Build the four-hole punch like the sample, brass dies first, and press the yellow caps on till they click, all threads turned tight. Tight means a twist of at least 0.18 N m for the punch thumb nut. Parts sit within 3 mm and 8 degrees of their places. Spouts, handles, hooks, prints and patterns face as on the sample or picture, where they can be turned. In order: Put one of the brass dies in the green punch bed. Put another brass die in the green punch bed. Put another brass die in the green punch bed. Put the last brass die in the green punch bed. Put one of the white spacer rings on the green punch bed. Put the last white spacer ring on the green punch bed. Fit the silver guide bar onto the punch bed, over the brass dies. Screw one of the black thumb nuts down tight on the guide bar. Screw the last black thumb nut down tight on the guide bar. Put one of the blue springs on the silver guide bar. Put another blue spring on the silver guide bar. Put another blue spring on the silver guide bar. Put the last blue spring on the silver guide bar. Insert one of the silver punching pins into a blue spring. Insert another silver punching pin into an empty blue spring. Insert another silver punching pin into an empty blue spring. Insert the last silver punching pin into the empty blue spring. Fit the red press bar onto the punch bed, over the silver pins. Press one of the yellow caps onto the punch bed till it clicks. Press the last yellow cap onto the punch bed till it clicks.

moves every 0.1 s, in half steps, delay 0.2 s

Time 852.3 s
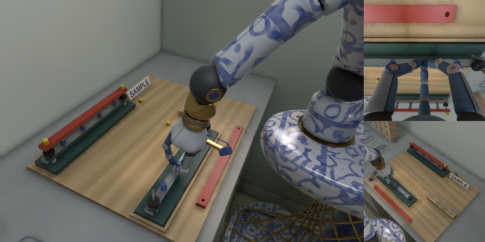C538 R503629364483598509418491444019t500482646i515509646m485508646e574512367

Rt500499500
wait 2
R500486500m499501501e510494497
R499462502e519486505
R491442518e523480519
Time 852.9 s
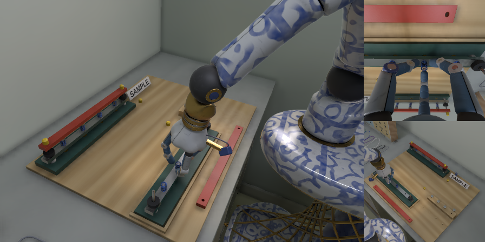C538 R503629364483598509418491444024t500480646i517510647m483510646e575511367

R475432548501500503500e515478534
R461436575e503484537
R453450589501500503500
R448466596503500503500
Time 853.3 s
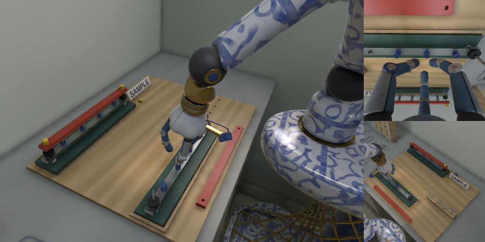C538 R500617370482598509418490444025t500480646i517510647m482511647e578507373

R447476600502500505500
R446482602502502505500
R446486602502502505500
R446488602
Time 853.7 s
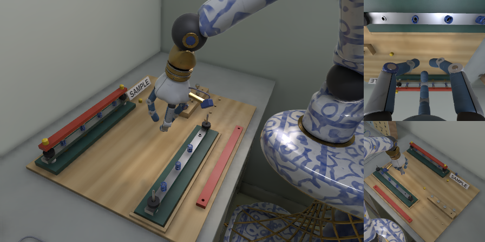C538 R489610390479597510418489444025t500480646i517510647m482511647e572508380

R446492602502500505500
R446496603
R447500600502500505500
R444504601504500506500
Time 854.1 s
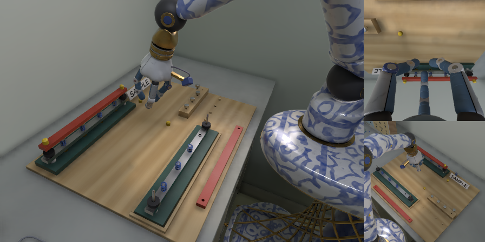C538 R478608411477597512418487444025t500480646i517510647m482511647e563513388

R446508602
R446512602502502505500
R446514602502502505500e451552550
R448520598502500505500e452560552
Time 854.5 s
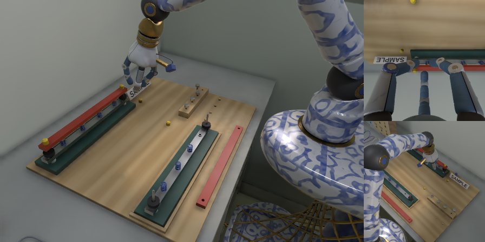C538 R466609432475596513418487444025t500480646i517510647m482511647e552521399

R447526595502500505500
R449536594502502505500
R451544588502502505500
R460552572502500505500
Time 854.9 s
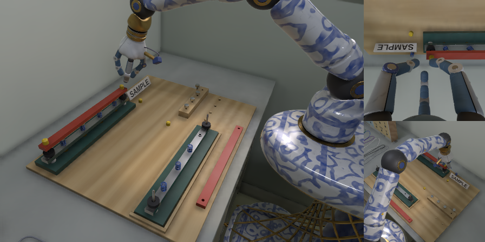C538 R455614453473595514418485445025t500480646i517510647m482511647e542536411

R471556553502500505500
R482550531502500505500
R491538514
R497524503
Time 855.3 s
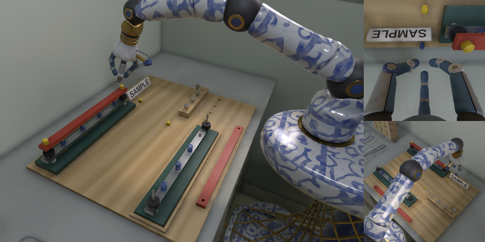C538 R448625467471595516418484445025t500480646i517510647m482511647e537551421

hold
R500502500
hold
hold
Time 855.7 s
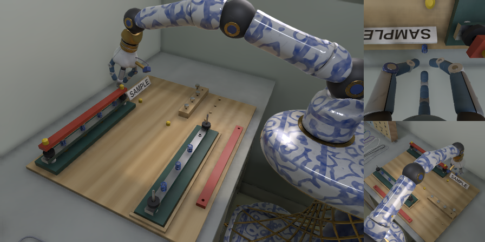C538 R447629468470594516418483445025t500480646i518510647m482511647e537552421

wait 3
R503508499498506495500
R505518498495514492500
R505532498495514492500
R505536498496508494500
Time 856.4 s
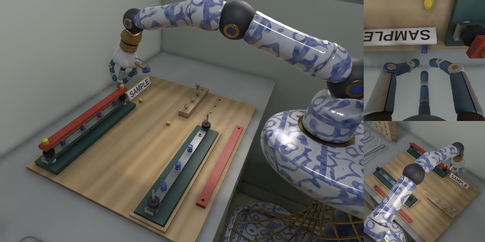C538 R448631467474595516415485449025t500480646i518510647m482511647e536555422

R503532499499504497500
R500522500
R501512498
hold
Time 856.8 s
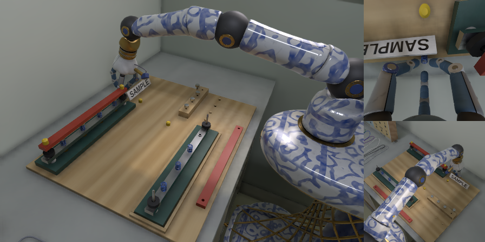C538 R448637467477596515413486453025t500480646i517510647m482511647e535560422

R500500500
hold
Rt500502501i497498500m503498500
R503500499t500504501i495497500m505497500
R505500498t500504501m505497500
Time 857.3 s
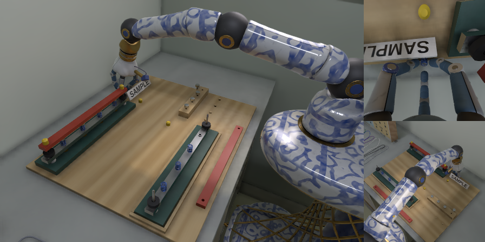C538 R448638467477596515413486452024t500480646i517510647m482510647e535560422

Rt500506500i496497500m505497500
Rt500504498i496497498m504497498
Rt500506496i492495495m507496495
Ri491494494m507496495
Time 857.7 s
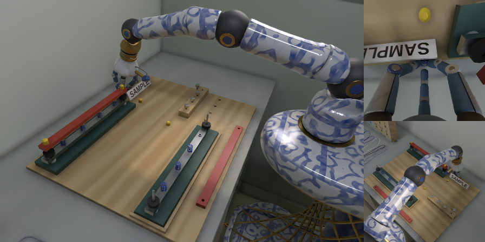C538 R449638467477596515413486452014t500485647i513508647m488507647e535559422

Rt500507497
Ri495492497m503498499
R500498500m502499500
R500490500t500505498i496492498m501500500
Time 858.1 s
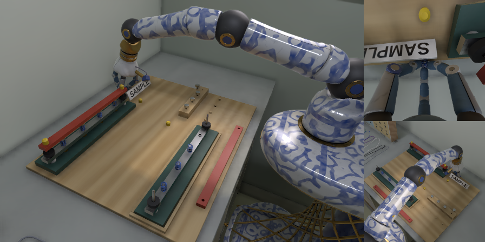C538 R449638467477596515413486452008t500485646i510509646m493504643e535559422

R500480500t500504498i497493497m500501500
R503464499i497493497
R503452497t500505498
R509444493m501499500
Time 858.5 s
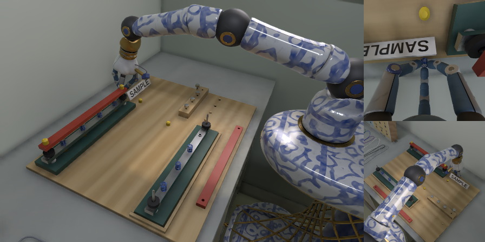C538 R449634467476596515413486453009t500485646i511508646m492505644e535557422

R516444487
R528452477
R538466467t500506498i496493497
R545484461m502499499e523432455
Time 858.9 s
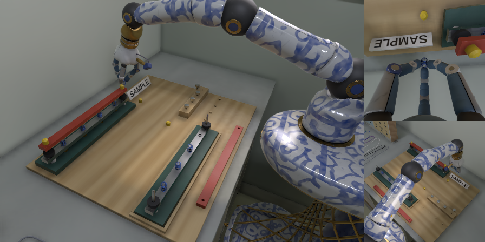C538 R452623464476596516413486452009t500484646i511508646m493504644e538546418

R545500460499500497500t500507497i495492496m503499498e523444455
R545514460
R545524461
R542530463
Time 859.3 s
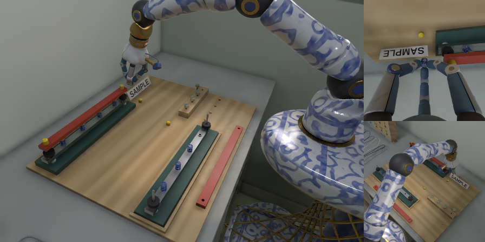C538 R461622456477596515413486452008t500485647i512508646m494504643e543533410

R539536466i495491496m501499499
R535540470
R530540473
R522536481
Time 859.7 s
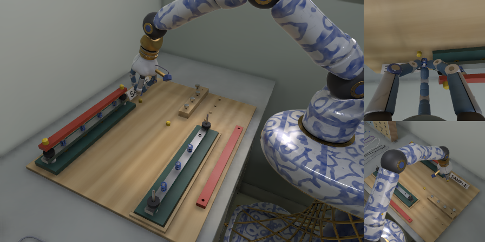C538 R470629449477596515413487452008t500485647i512507646m494504643e546528405

R515532489
R508526495
R504518495
R501508498
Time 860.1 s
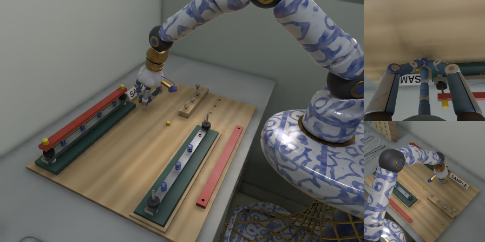C538 R473636446477596515413487452008t500485647i512507646m494504643e546528404

hold
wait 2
Rt500504498i497496498m501500500
R500500500t500499500i499500500m501500500
Ri501500500m499500500
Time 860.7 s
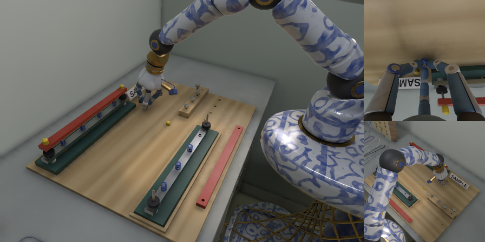C538 R473637446477596515413487452008t500485647i512507646m494504643e546529404

Rt500499500i502500500m498501500
Rt500498500i502501500m497501500
Rt500497500i503501500m497502500
Rt500497500i503502500m497502500
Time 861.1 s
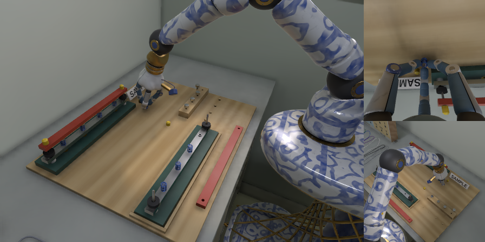C538 R473638446477596515413487452012t500483647i513509647m492505643e546529404

Ri503501500m495503502
Rm494503502
Rm495503502
Rm496502502
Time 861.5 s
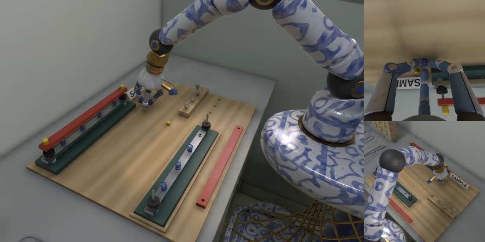C538 R473638446477596515413487452020t500480647i516510647m488507644e546529404

hold
R500500500497500497500m498501501
R500502500492500488500
R499502502488500481500
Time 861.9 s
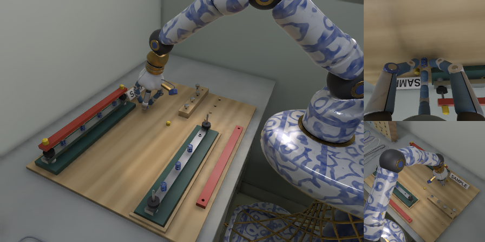C538 R473638446477596515413487452024t500479647i517510647m483510646e545529404

R499502502485500477500
R500502500485500477500
R499502502487500478500
R500502500489500483500
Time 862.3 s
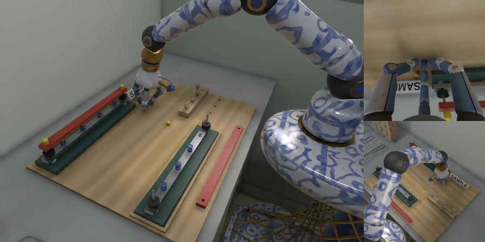C538 R474638446491599507412495454024t500479647i517510647m483510647e541536409

hold
hold
hold
hold
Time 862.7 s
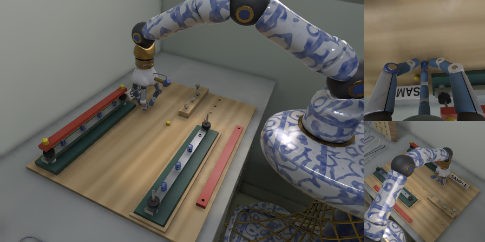C538 R474639445500600501411501454024t500479647i517510647m483510647e539540411

hold
Rt500506500i496497500m504497500
hold
Rt500506500i495497500m505497500
Rt500506500i495497500m505497500
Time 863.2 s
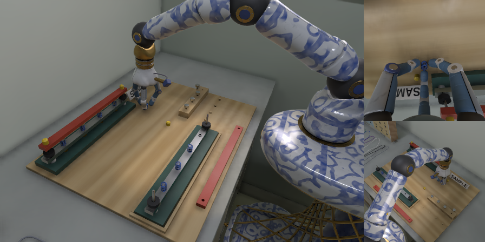C538 R474639445500600501411500454017t500484647i515508647m485508647e539540411

Rt500506500i495498500m505497500
Rt500502499i498499499m502499499
Rt500505497i494496496m506497496
Rt500506496i492495495m508495495
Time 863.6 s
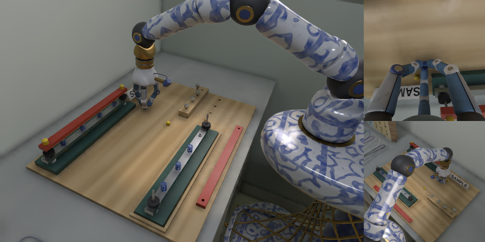C538 R474638445500600501411500454011t500488648i512507648m488507648e539540411

Rm508496496
hold
hold
R500480500i493496496
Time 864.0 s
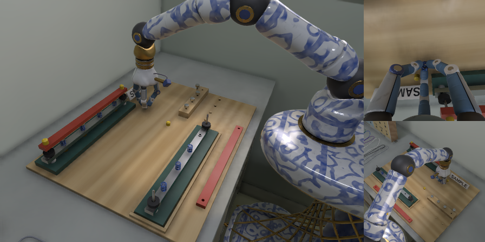C538 R474639445500600501411500454010t500488647i511506647m488507647e539540411

R507458494
R527444474501498503500
R548442452502496505500e548420452
R563450436504496506500
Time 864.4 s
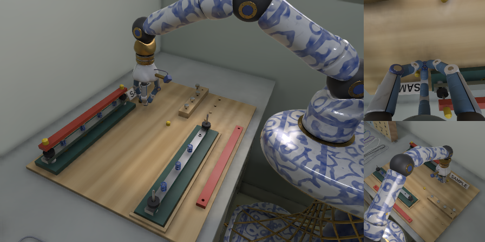C538 R476632443499600501412500453010t500488647i511507647m488507647e543534409

R569460430504496506500
R572470429504496506500
R573476425504494506500
R574480423504494506500
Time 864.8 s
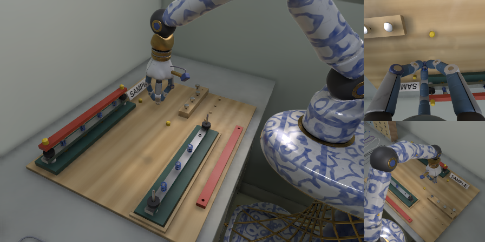C538 R489623430494600504413496450010t500488647i511507647m488507647e557517398

R574484423502496505500
R575490426502496505500
R573498427504496506500
R570504428505496504500
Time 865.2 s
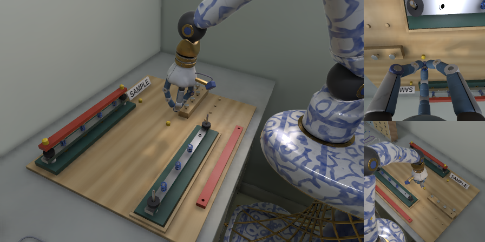C538 R505620414488599506415493447010t500488647i511507647m488507647e573505392

R564512434503496503500e552480477
R552520449501496503500
R538526461501496503500
R523526479
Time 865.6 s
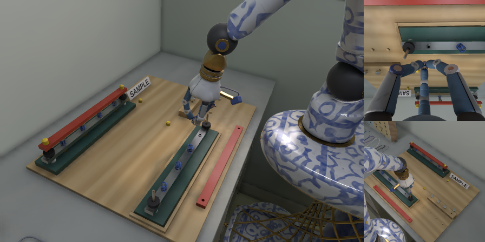C538 R518622401484598509417491444010t500488647i511507647m488507647e584501388

R510522491
R503514497
hold
hold
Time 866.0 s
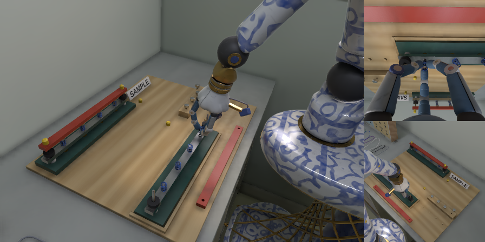C538 R521626398483598509418491443010t500488647i511507647m488507647e583501386

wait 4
R500502500
R502504501
R502506501
hold
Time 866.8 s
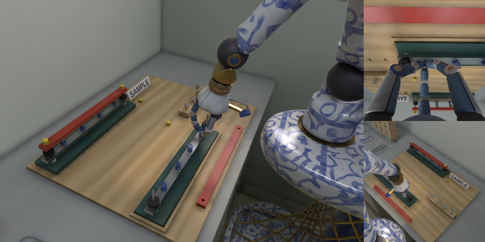C538 R521627398483598509418491443010t500488647i511507647m488507647e583502386

R500504500
R498502499
hold
R497500501
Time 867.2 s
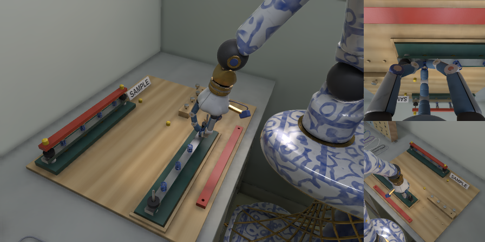C538 R521628398483598509418491443010t500488647i511507647m488507647e582502386

Rt500505498m507495496
R500502500
hold
R500504500
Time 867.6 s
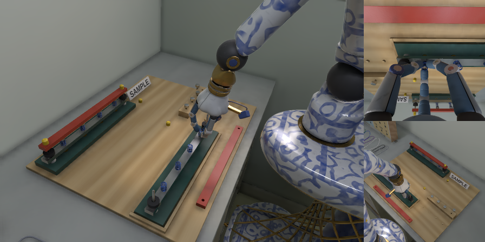C538 R521628398483598509418491443010t500488647i511506646m488506647e582502386

hold
hold
hold
Rt500504498i495498498m506497497
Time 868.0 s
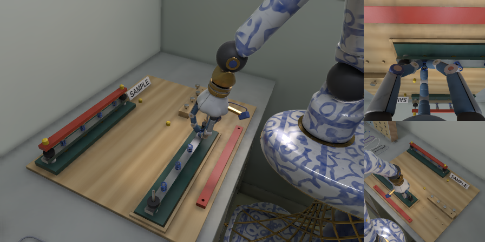C538 R521628398483598509418491443010t500488647i511506646m488506647e581502386

Rt500501499i498499499m502499499
Rt500499500i501500500m499500500
Rt500499500i501501500m499501500
Rt500498500i502501500m498501500
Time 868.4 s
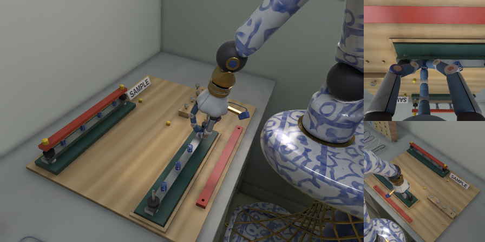C538 R521628398483598509418491443011t500487647i512507647m488507647e581502386

Rt500498500i502501500m498501500
Rt500494500i505503500m496503500
Ri504502500
hold
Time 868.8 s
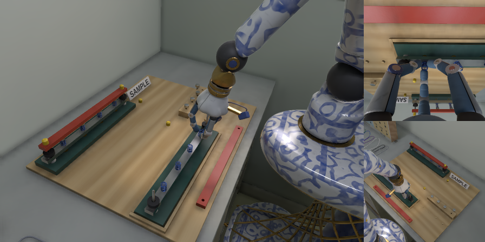C538 R521628398483598509418491443016t500484647i514508647m485508647e581502386

hold
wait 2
R502496501
R502478501
R501454503
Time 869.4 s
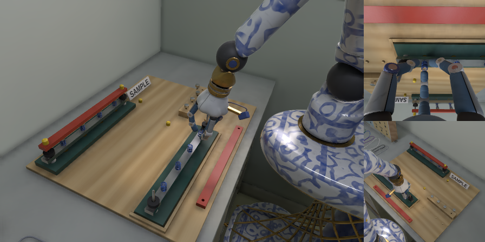C538 R521628398483598509418491443024t500480647i517510647m482510647e582502386

R500430517
R500420539499500497500
R501436569498500495500
R502462595498500493500
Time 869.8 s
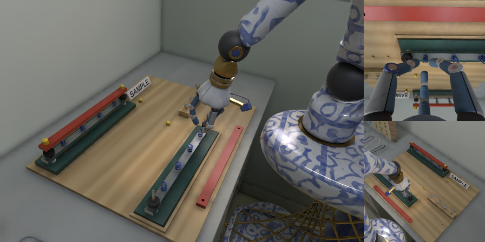C538 R521618400483598508418491443024t500480647i517510647m482510647e591498391

R502484608497500492500
R501496610497502492500
R503504610498502493500
R503510610498500493500
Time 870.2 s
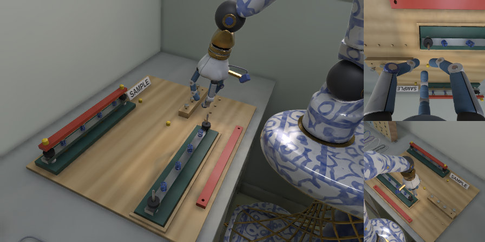C538 R521610420488599506418493444024t500480647i517510647m482510647e589498396

R503516610498500493500e439522524
R501518610498500495500e437526530
R501522610498500495500
R502524608498500493500
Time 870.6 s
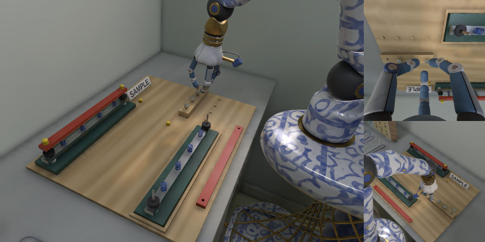C538 R522613443493600504417497444024t500480647i517510647m482510647e578503402

R501528603498500493500
R502528595498500495500
R502528578500500496500
R502526561
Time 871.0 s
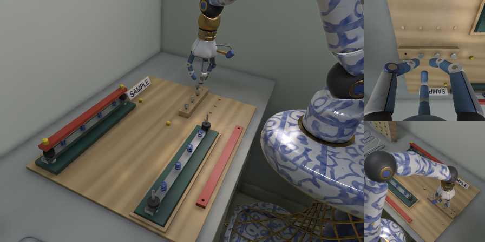C538 R522618464499600501417499444024t500480647i517510647m482510647e566511413

R501522541501500498500
R501516524
R500510511
hold
